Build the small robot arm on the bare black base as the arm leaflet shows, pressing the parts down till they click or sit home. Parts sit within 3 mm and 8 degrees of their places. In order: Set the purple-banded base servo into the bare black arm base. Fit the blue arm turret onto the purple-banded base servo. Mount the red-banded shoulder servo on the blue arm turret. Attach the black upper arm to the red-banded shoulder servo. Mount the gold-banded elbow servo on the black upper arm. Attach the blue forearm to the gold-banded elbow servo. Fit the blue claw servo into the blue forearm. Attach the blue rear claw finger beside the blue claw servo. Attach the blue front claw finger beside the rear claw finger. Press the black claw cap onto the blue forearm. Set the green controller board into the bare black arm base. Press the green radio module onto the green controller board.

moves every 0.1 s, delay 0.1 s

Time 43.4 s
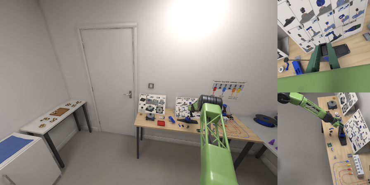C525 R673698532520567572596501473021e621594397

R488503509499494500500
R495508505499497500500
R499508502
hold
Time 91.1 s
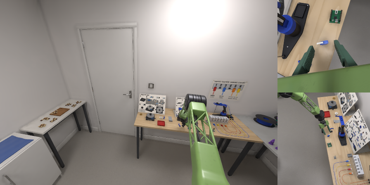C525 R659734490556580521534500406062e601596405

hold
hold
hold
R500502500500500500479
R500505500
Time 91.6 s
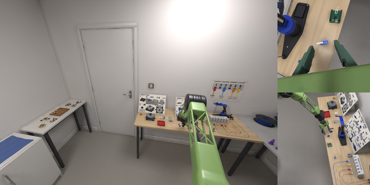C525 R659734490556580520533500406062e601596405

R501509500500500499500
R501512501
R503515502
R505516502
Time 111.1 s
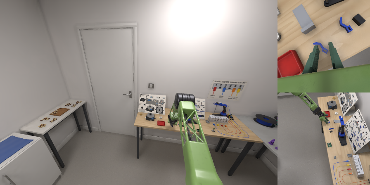C525 R614742508528582550587499451030e584596410

R500511500
R501507501
hold
R500501500
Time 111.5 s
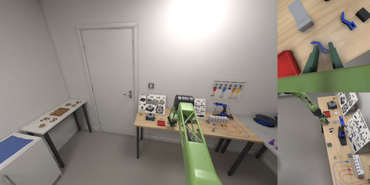C525 R614747508528582550587500451029e584600411

R500501500500500500470
hold
hold
hold
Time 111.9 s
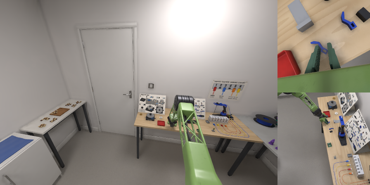C525 R614747508528582550587500451022e584601411

hold
hold
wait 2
R500496500
R500490500500499500500
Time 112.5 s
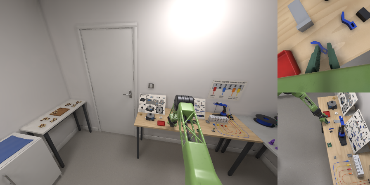C525 R614747508528582550587500451021e584601411

R500483500500497501500
R501477500500495503500
R504467499499490505500
R507458498499486507500
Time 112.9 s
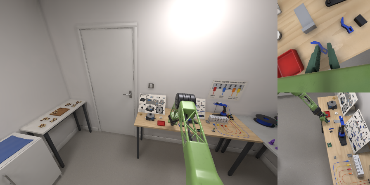C525 R614740508525582551589501455021e585595409

R510452498499484508500
R511450498499482507500
R512450499499481506500
R514450503499481505500
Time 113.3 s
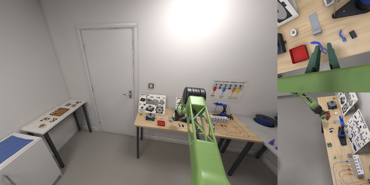C525 R618717507502585553597510480021e598576399

R516454512500481504500
R519459520501481503500
R520466529503481501500
R520473535504482499500
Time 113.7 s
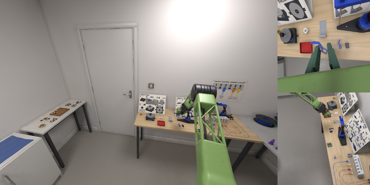C525 R625698514483584551599515509021e607576395

R519480538504482498500
R518484538505483497500
R517488535505485495500
R515491533505486494500
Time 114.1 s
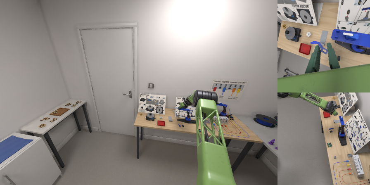C525 R633690528473583550594511532021e612588399

R513496529505488495500
R511505523504491496500
R506509515503494497500
R502511508501497498500
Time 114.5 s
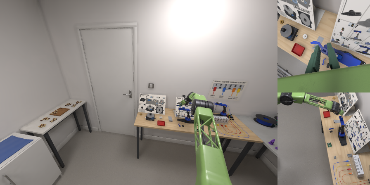C525 R639688540471582549587501549021e616609404

R500508503
R500504501
hold
hold
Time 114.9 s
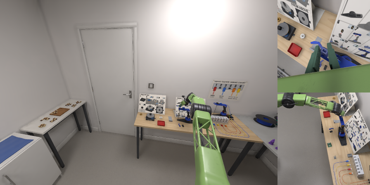C525 R639691542471582549586499552021e616616405

hold
R500501500
R499503500500499501500
R499505500
R500506500
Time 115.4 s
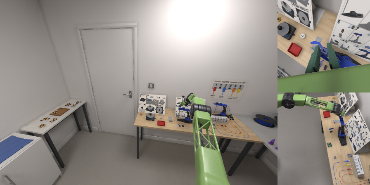C525 R639692542470582549585500552021e616617405

R500505500
R500505500
R500506500
R500505500
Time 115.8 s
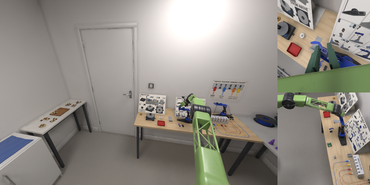C525 R639694542470582549585500552021e616619406

R500505500
R500504500
R500504500
R500505500
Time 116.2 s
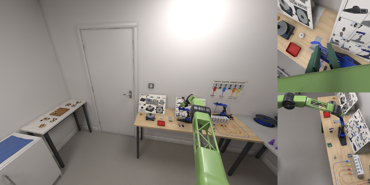C525 R639696542470582549585500552021e617620406

R500504500
hold
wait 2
R500501500500500500515
R500500500500500500506
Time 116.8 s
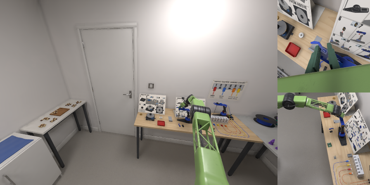C525 R639697542470582549585500552021e617620406

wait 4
R500500500
hold
hold
R500496500
R500491500501500500500
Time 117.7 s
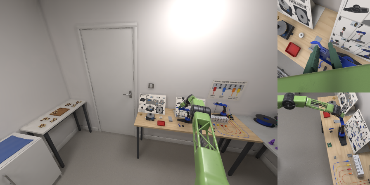C525 R639697542470582549585500552027e617620406

R500485500502502501500
R500482499503504503540
R499480497504509506540
R499479493504513508540
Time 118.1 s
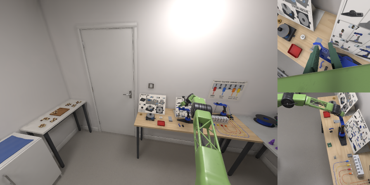C525 R639691541470580552587500550030e617613404

R499481489504515509540
R500486486503516509534
R500489484502516508500
R499491482501517507500
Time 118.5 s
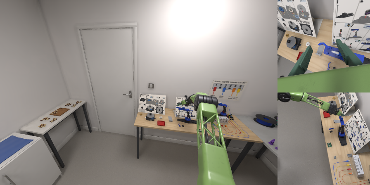C525 R639684537472573563595510530083e616593399

R498495481500517506500
R498498481499517505500
R499500481499518504500
R499503481499518503500
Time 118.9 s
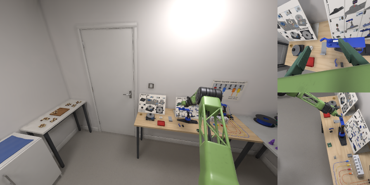C525 R638681529483570570598519505089e612577394

R499509483498517502500
R499514485497518502500
R500518488497518501500
R500518491498518501500
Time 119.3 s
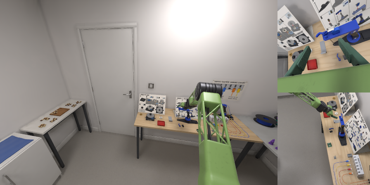C525 R638686521502571570594524474089e606568392

R500519493498518500500
R500520494497518500500
R500520495497518500500
R500521496496518500500
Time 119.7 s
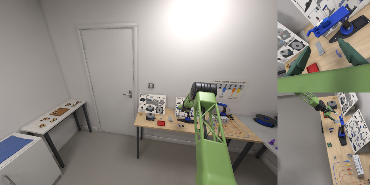C525 R638693518517573566585523452089e601570394

R500522496496518499500
R501522496496518500500
R501521497496518500500
R501520497496518500500
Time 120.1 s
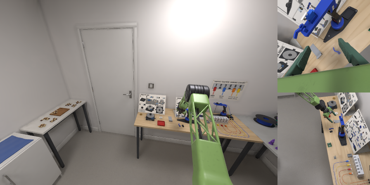C525 R639703516535577553566520427089e594578401

R500521497496517501500
R500521497496517502500
R500521496496518502500
R500520496495518503500
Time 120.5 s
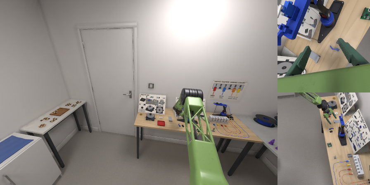C525 R639711515544581539547517413089e591585404

R500521496495517504500
R500521497496517504500
R499520496496517505500
R499520496495517506500
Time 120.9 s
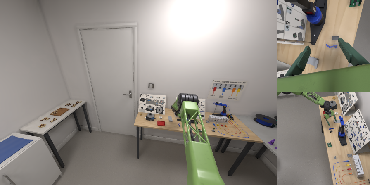C525 R639720513548585521521512403089e589597409

R500520496495516507500
R499521496496515508500
R499519496496514509500
R500518497497513509500
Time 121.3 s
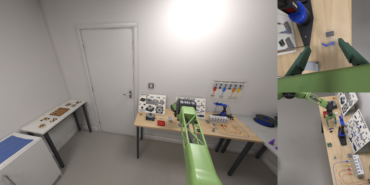C525 R638729511541591504495506400089e590612412

R500517498497510507500
R499513498498507505500
R499507499499504503500
hold
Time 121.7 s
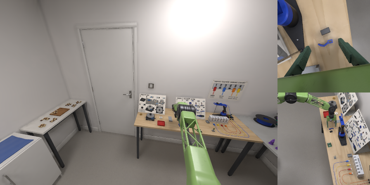C525 R638736510531595494479500402089e594624414

hold
hold
R500502500500500500477
R501506499
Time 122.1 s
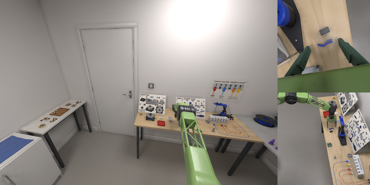C525 R638737510530595493478500402087e594625414

R501510499500499500500
R500513499
R500515499
R500516500
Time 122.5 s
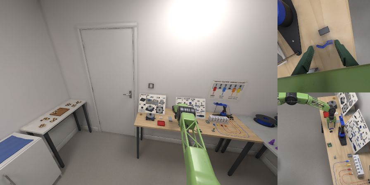C525 R638741509530595493479500402066e595627414

R500512500
R500507500
R500502500
hold
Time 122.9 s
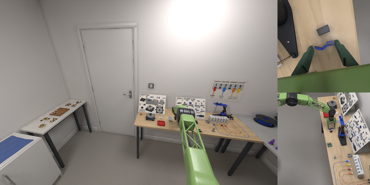C525 R638746509530595493479500402066e595632414

R500500500500500500460
R500500500500500500460
R500500500500500500460
R500500500500500500490
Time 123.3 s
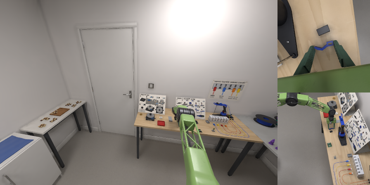C525 R638746509530595493479500402057e595632414

R500500500500500500490
R500500500500500500490
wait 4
R500498500
R500495500
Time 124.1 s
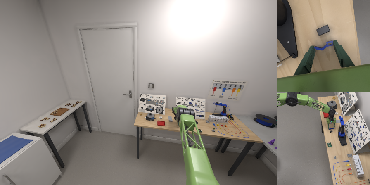C525 R638746509530595493479500402056e595631414

R500491500
R500488500
R500485500
R500484500
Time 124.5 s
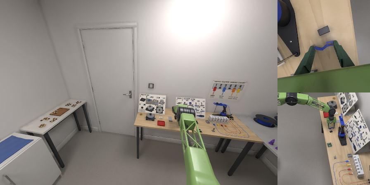C525 R638742509530595494479500402056e595628414

R500487500
R500490500
R500495500
hold
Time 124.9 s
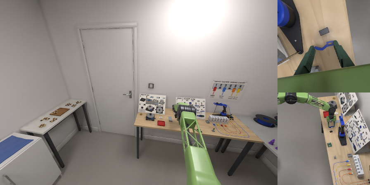C525 R638737509530595494479500402056e594624414

hold
hold
hold
B500504500
B500515500
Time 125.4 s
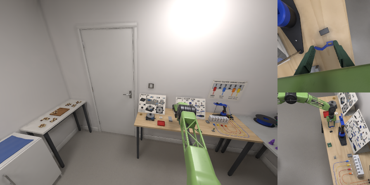C525 R638736509530595493479500402056e594624414

B500530500
B500542500
B500547500
B500543500
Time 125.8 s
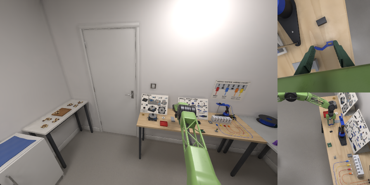C525 R638736509530595493479500402056e594624413

B500532500
B500516500
hold
hold
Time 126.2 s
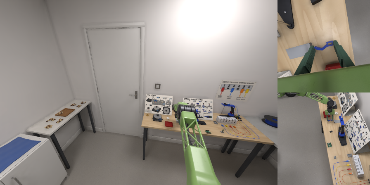C525 R638736509530595493479500402056e595624414

hold
hold
hold
hold
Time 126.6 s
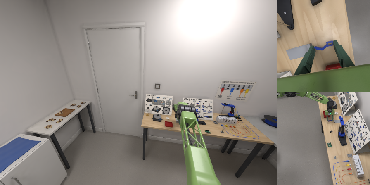C525 R638736509530595493479500402056e594624414

R502496500501498497500
R504492500502496494500
R505487499503493491500
R507485500504490489500
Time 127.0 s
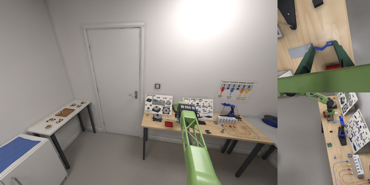C525 R639735509534594496482502402056e594620413

R507483500506488488500
R507482501507486489500
R506482500507485491500
R506482501507484493500
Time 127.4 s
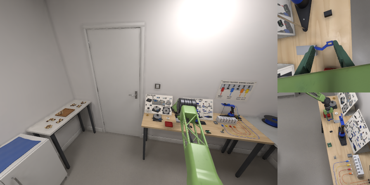C525 R642727509550586513504513401056e590602410

R506482502507483495500
R507482502507483497500
R507482502507482499500
R507482503506482500500
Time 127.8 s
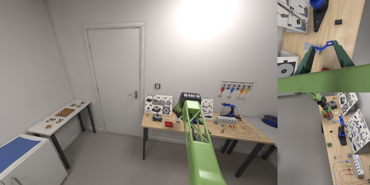C525 R645720510550580532527521406056e593592406

R506482504506482502500
R506482505506482504500
R506482506505482504500
R506483506504482504500
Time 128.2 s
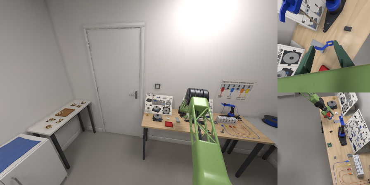C525 R647712512537577552551530419056e600582400

R506484507503483504500
R507485507502484504500
R506485508501484504500
R507485509499483503500
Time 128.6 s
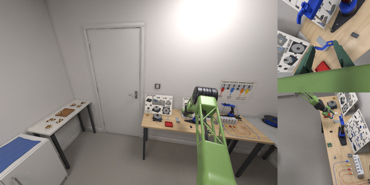C525 R650705514518576562568537436056e609578396

R507484510498482502500
R507484511497482502500
R507484512496482500500
R508484512494482498500
